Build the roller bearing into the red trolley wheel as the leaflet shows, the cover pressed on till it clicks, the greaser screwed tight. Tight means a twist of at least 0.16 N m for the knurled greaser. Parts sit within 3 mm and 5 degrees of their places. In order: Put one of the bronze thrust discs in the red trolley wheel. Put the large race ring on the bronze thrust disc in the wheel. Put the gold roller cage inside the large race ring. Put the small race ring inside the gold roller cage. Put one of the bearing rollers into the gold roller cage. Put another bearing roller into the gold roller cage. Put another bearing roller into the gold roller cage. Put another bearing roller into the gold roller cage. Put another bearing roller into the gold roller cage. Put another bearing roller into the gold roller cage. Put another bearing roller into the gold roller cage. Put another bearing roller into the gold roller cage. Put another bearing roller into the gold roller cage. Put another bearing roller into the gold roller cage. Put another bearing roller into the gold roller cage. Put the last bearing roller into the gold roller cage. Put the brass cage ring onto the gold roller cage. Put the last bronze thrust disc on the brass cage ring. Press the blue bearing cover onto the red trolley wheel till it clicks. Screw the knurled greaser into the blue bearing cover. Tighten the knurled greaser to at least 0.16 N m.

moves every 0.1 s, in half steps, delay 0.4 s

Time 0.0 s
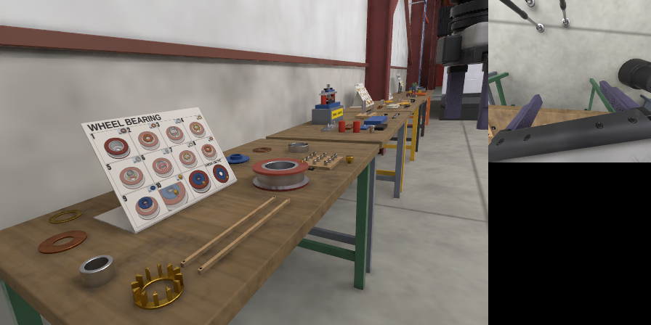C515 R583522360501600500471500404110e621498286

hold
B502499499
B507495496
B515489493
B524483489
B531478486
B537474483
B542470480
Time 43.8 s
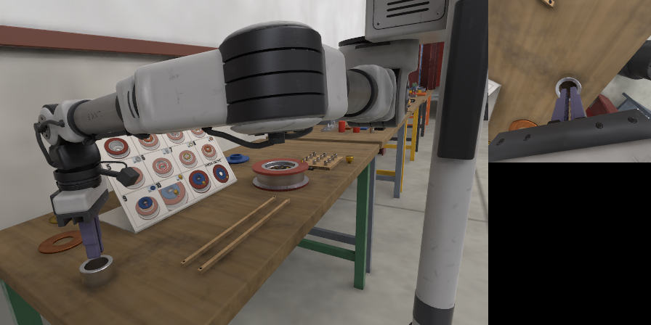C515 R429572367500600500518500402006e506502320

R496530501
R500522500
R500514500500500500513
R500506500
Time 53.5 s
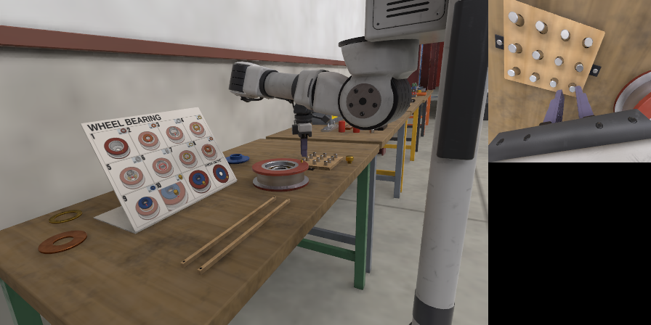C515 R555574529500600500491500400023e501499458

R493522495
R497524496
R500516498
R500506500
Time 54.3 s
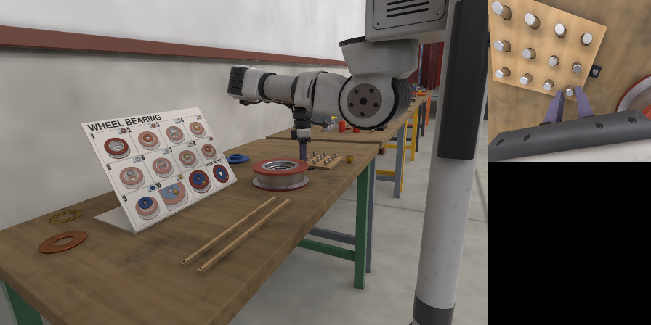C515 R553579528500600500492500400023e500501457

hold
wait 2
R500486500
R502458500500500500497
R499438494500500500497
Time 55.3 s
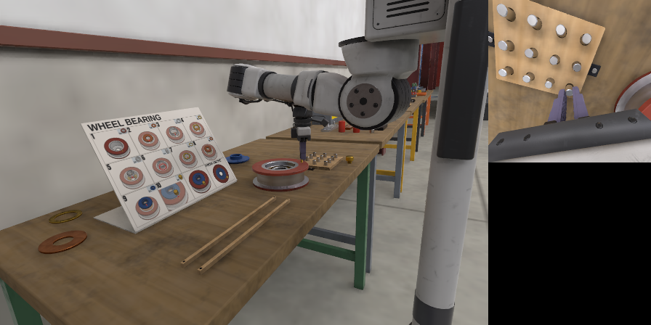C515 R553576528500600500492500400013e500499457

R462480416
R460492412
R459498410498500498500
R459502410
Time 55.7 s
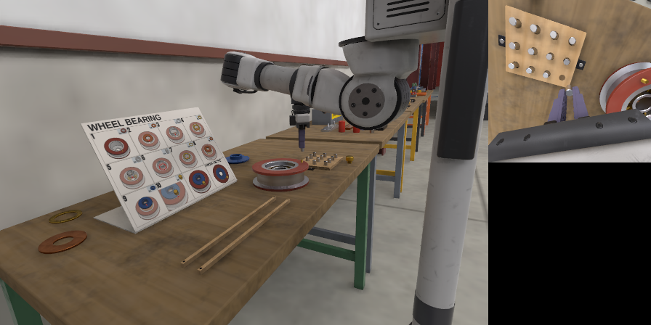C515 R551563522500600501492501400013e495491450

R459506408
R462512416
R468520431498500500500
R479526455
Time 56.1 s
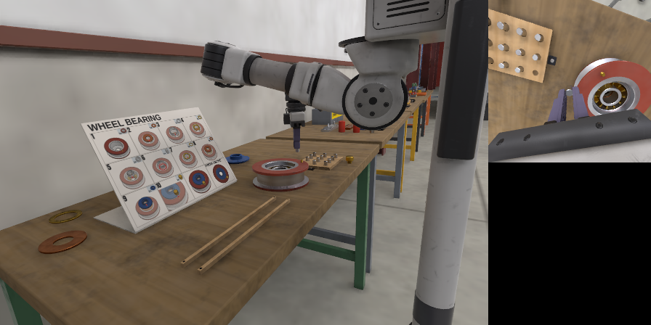C515 R542560504500600501492501400013e485487434

R492530479
R499522494
R500512500
hold
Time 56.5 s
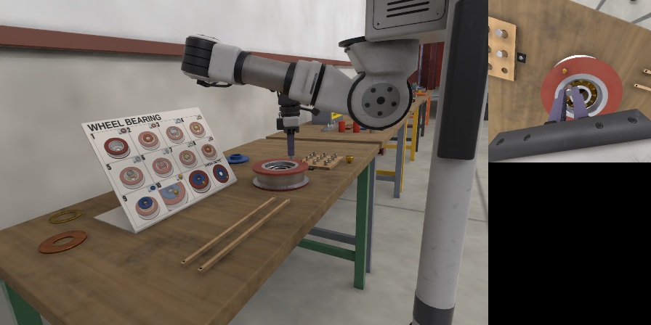C515 R535562487500600501492501400013e478487418

hold
hold
hold
R498504500
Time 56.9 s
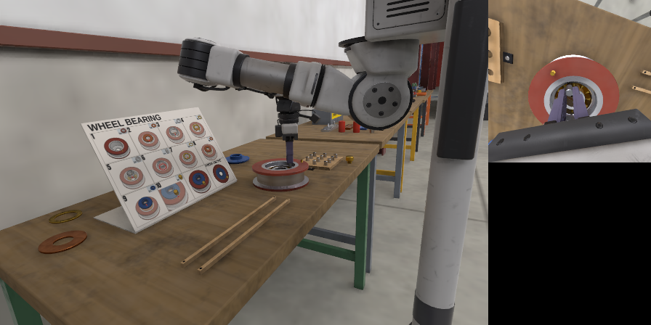C515 R534567484500600500492500400013e477488416

R498508500
R500510500
R500510502
R500510500
R500510500
R500510500
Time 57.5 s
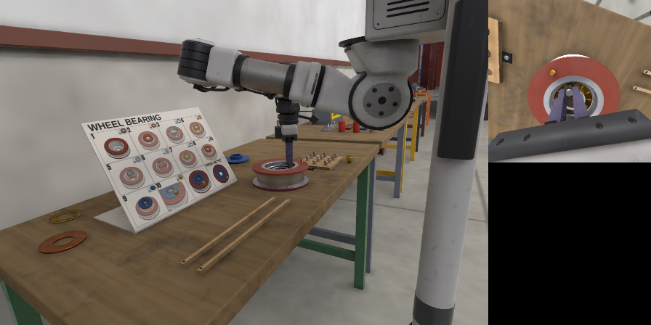C515 R533568484500600500492500400013e477489416

R500510500
R500510500
R500508500
hold
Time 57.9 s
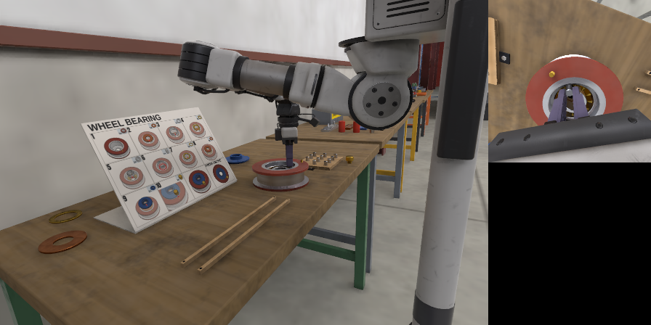C515 R533570484500600500492500400013e477490417

hold
hold
R500500500500500500514
R500500500500500500506
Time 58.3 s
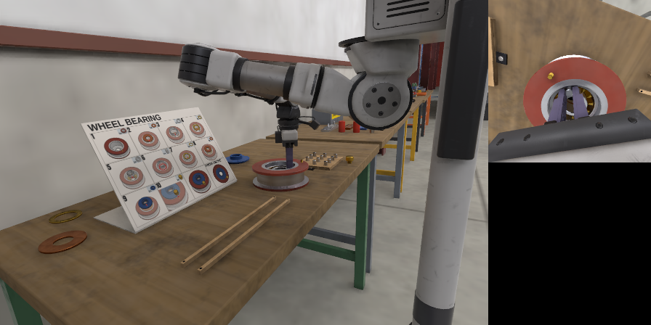C515 R533572484500600500492500400013e476491417

hold
hold
R500490500
R500472500
R506456507500500500504
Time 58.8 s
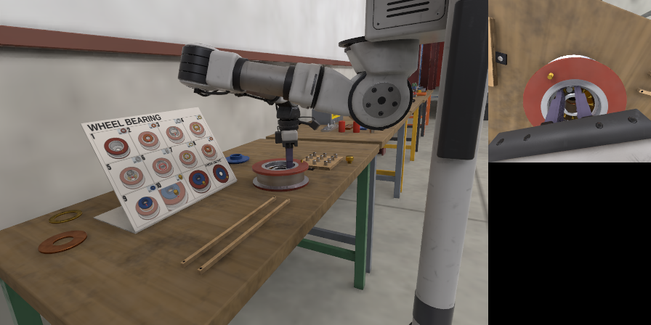C515 R533572484500600500492500400026e476491417

R519450523
R536460546
R555478570
R568490584
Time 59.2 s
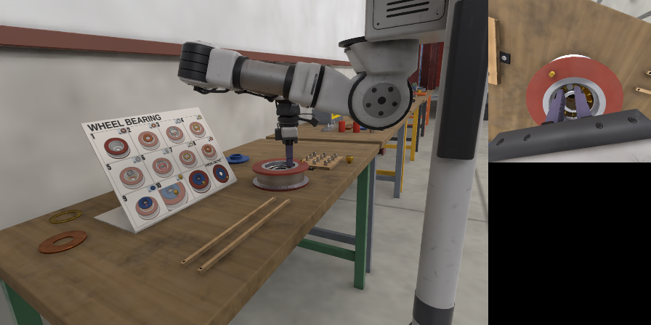C515 R533568484500600500492500400019e477490416

R571496590
R569500588
R569504588
R563518579
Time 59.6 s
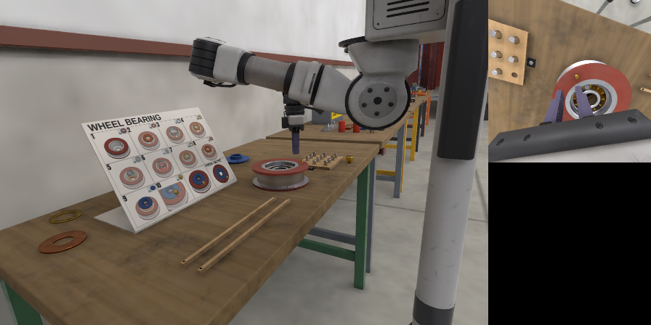C515 R542561495500600500492500400023e481487426

R552540565
R534558546
R517562525
R506548509
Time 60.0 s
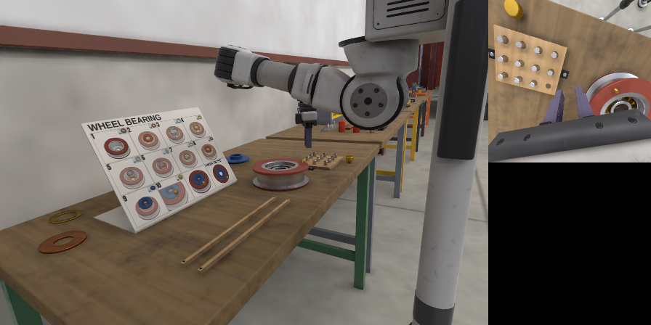C515 R557562514500600499492499400023e493489447

R500524502
hold
hold
hold
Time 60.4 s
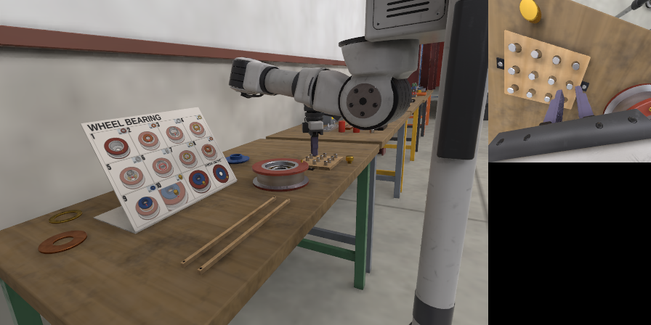C515 R563573522500600499492499400023e502496458

R500506500
R502514500
R502522500
R500522500
R500514500
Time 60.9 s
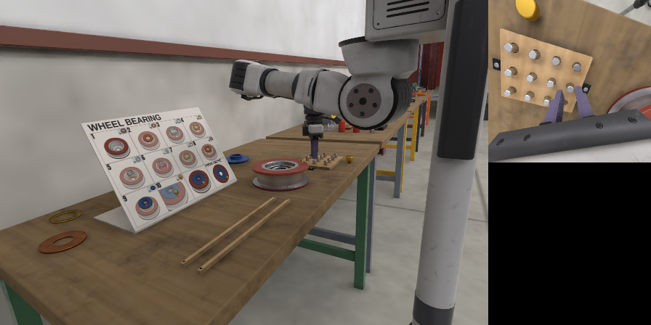C515 R563575522500600500492500400023e502497458

R500506500
hold
R500500500502500500487
hold
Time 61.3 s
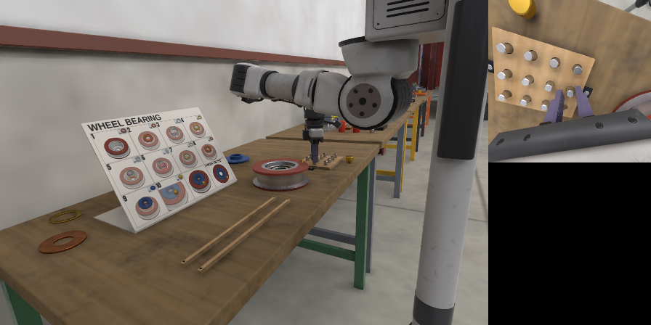C515 R563579522500600500492500400023e502499459

hold
hold
hold
hold
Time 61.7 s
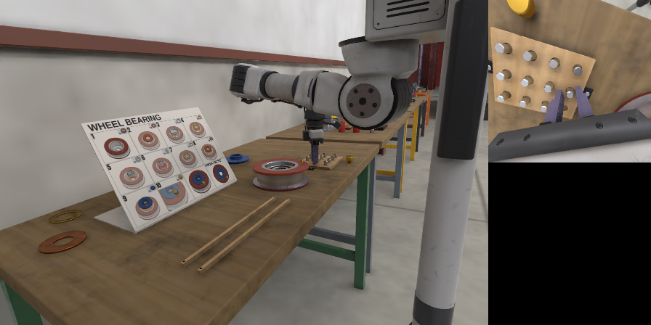C515 R563579522500600500492500400023e502500459

R500496500
R500472500500500500497
R498446498500500500497
R488432490500500500497
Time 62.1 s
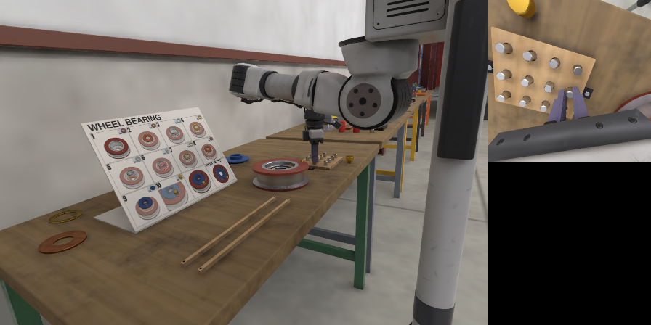C515 R563579522500600500492501400013e502500459

R475434477498500500506
R451446459
R428460445
R415476434
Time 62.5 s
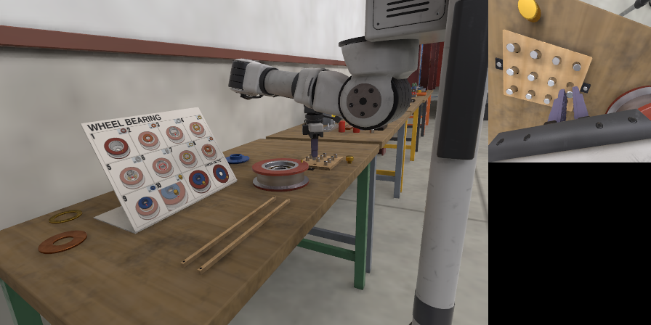C515 R563572522500600501492501400013e501497458

R410486430
R410494429
R410500429
R410506429
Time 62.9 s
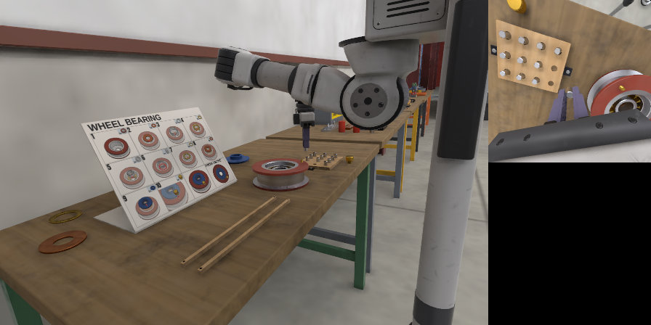C515 R551561512500600501492501400013e493490447

R413508432
R423516440
R437524450
R463530471
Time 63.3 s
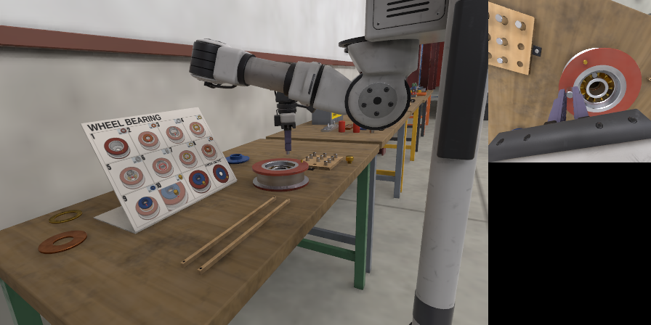C515 R532560497500600501492501400013e481487427

R486528491
R498518500498500502500
hold
hold
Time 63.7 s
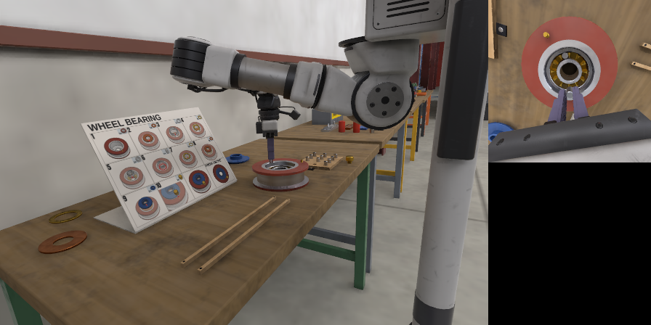C515 R517564486501600501492501400013e475489408

hold
R502502500502500500500
R502504502504500497500
R500508502
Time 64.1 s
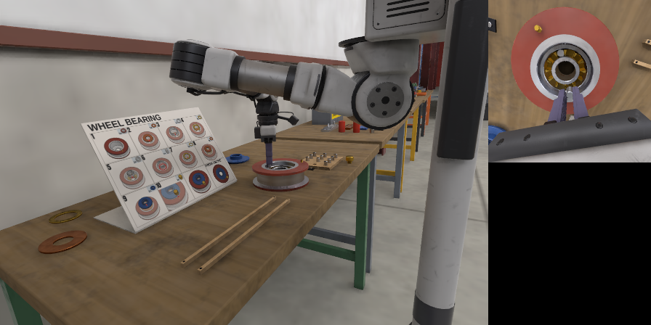C515 R517567485500600500492500400013e474490407

R500510502
R500510500
R500510500
R500510500
R500510500
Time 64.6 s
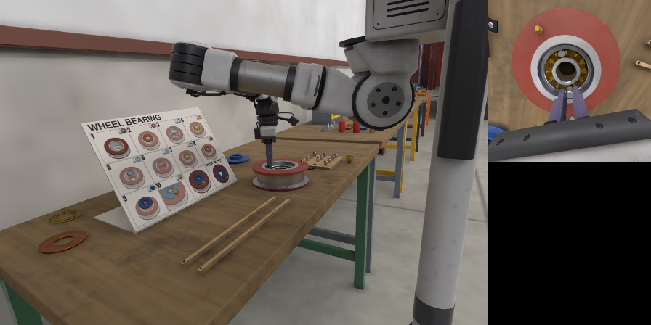C515 R517568485501600502492502400013e474491407

R500510500
R500510500
hold
R500502500
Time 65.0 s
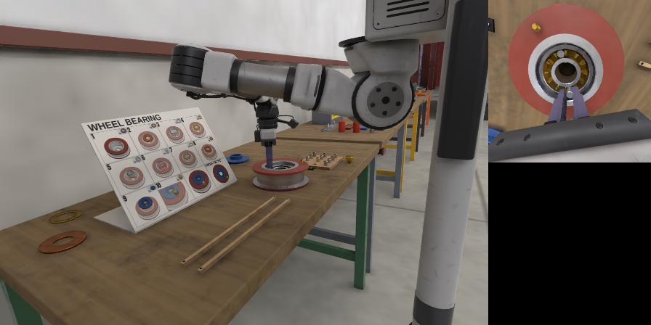C515 R517570486501600501492502400013e474493407

hold
hold
R500502500500500500514
R500502500502500500506
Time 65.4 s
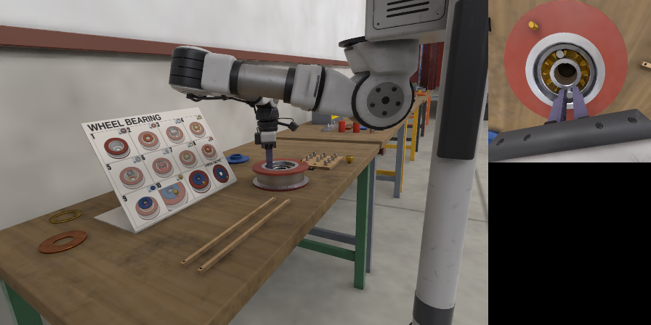C515 R517572486501600502492502400013e474493407

R500500500
R500500500500500500500
R500500500
hold
R500488500
R500470500
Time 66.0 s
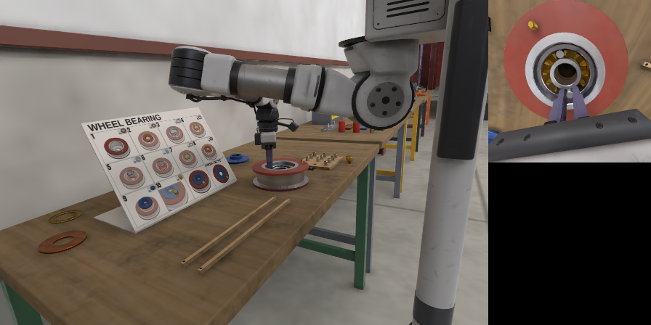C515 R517572486501600502492502400013e473494407

R516462507500496500504
R541468522500488500500
R567480537500482500500
R583488546500478500500
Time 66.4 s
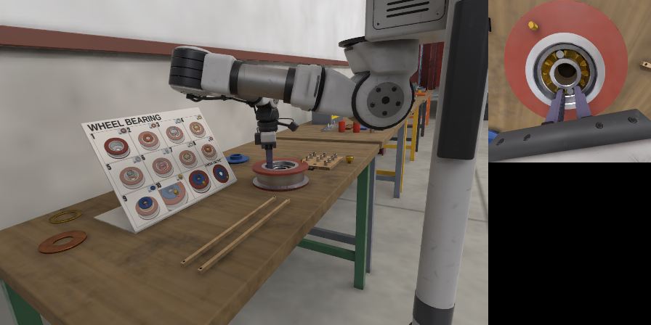C515 R517571486501600502492502400019e473493407

R592492551500478498500
R594496550500476498500
R594500550500476500500
R592502551500476500500e555490589
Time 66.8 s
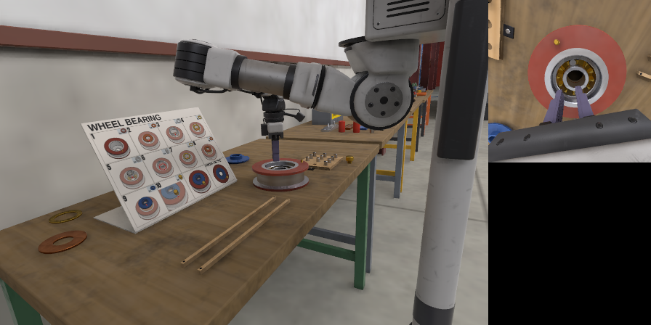C515 R525565490501600502499502400023e476489414

R592504551500478500500
R592508551500478498500
R587516548500478498500
R580528543500478500500
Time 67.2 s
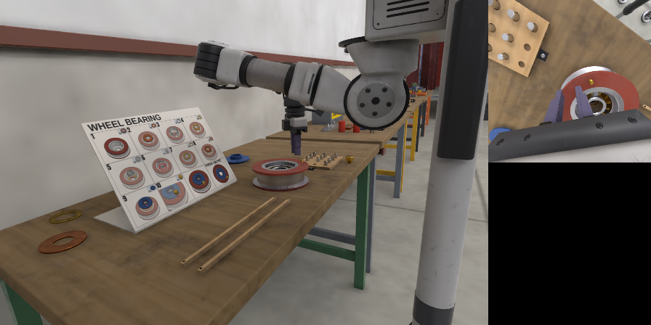C515 R544564500500600501516501401023e484488433

R564538534502480500500
R539544523502484500500
R517534511502490500500
R505518503
